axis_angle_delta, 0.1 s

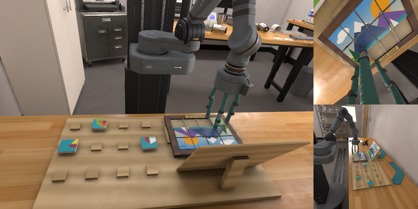R 398 221 44, 0 0 -100, 1 -100 0, 72. Base. Camera 931 -130 483, -81 16 -56, 14 99 8

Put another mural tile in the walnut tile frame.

position: 0.0 -0.3 1.0
